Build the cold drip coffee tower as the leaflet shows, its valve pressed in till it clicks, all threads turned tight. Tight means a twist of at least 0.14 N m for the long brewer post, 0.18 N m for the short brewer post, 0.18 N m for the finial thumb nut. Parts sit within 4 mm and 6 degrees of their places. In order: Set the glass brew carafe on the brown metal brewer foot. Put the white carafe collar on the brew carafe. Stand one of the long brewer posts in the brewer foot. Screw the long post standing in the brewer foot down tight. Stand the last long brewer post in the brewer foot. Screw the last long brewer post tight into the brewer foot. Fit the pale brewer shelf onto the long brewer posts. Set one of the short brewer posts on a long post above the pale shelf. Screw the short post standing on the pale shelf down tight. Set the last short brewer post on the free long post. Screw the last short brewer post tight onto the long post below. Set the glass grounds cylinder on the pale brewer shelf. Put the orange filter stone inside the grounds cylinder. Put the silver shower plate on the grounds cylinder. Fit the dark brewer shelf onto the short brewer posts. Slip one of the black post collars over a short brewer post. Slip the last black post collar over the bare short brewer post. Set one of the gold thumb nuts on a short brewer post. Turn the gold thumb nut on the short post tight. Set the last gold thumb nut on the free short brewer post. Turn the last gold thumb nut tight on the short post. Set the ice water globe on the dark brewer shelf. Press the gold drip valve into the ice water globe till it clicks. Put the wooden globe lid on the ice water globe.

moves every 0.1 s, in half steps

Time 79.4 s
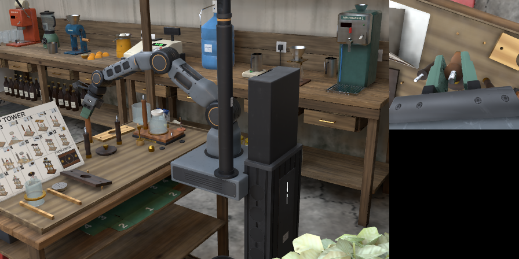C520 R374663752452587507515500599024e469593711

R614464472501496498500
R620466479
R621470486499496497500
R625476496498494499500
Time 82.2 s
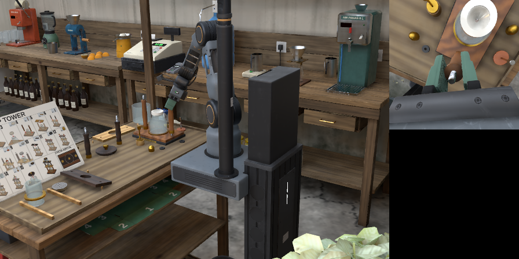C520 R464665775452588503505500600024e513570711

R500518500
hold
R502504501
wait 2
R502504501500500500516
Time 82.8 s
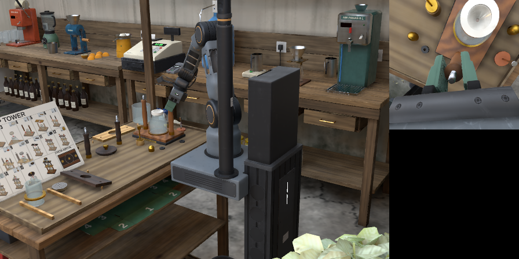C520 R464667775452588503505500600024e512571712

hold
hold
hold
hold
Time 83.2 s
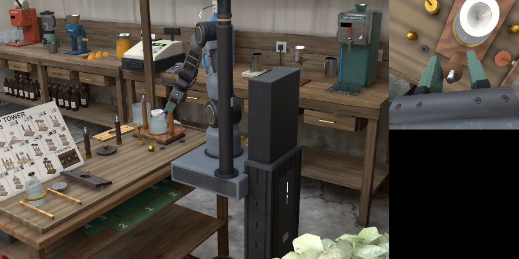C520 R464668775452588503505500600040e512571712

hold
R500498500501492498500
R501500498500478496500
R500500496500456494500
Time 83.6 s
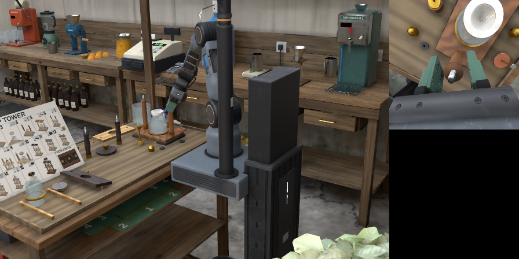C520 R464667775454589497494500600040e512571713

R502500496502430490500
R502500496505410487500
R503502497508400486500
R503502497510398487500
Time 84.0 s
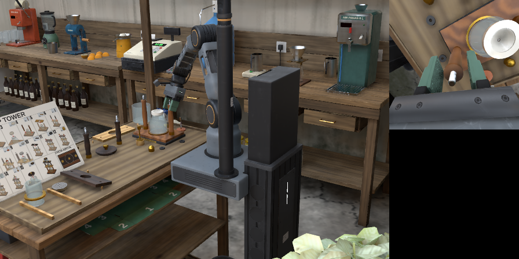C520 R465668774472593476434499575040e508575720

R503500497514398488500
R505500498515398491500
R504500500516398494500
R504502502516398498500
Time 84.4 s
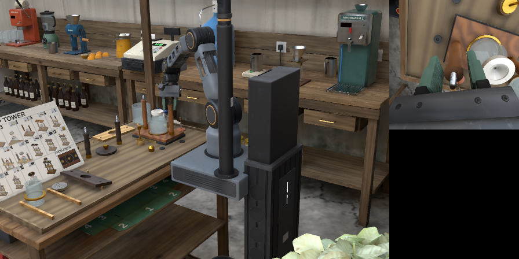C520 R466668774497597475400500509040e503578722

R502500501517398501500
R502498501516398504500
R502498501515396506500
R500500504514398508500
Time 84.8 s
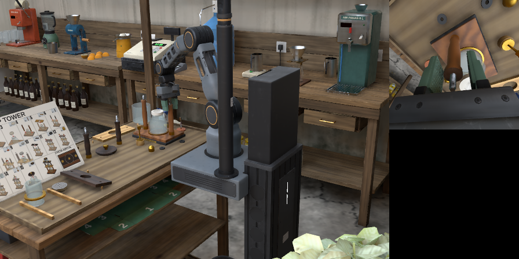C520 R466667774508599487416499445040e501576719

R500500504512398512500
R499500502509398515500
R500498500506398516500
R499498502503400512500
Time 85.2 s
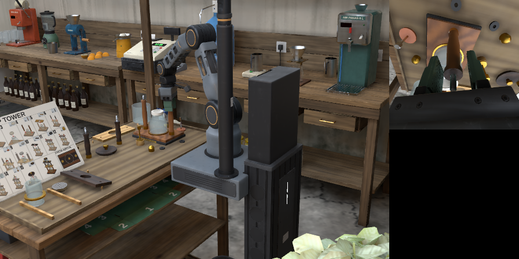C520 R466667775502600499485500401040e504574715

R499500502503398508500
R499500502500396504500
R500500500499396502500
R500500500500396500500
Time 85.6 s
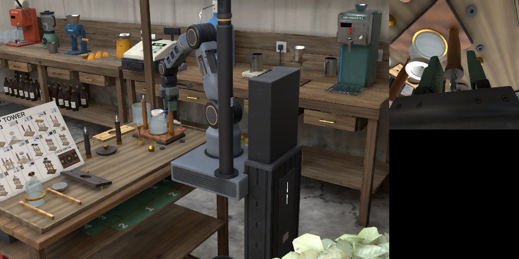C520 R466667775500600500557500418040e505573714

R500500500502396501500
R500500500502396501500
R500500500500396500500
R500500500501398498500
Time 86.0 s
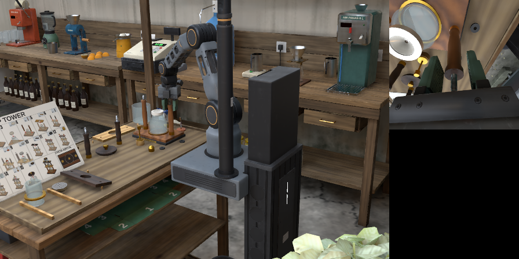C520 R466667775500600500598500480040e505573714

R500500500500400500500
R501498498500416500500
R500500500500440500500
R500500500502466501500
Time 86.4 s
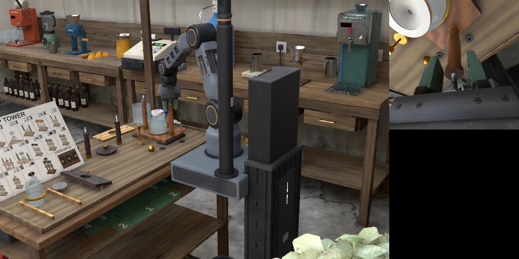C520 R466667775500600500594500533040e504573714

R500500500500486500500
hold
hold
R500502500500502500460
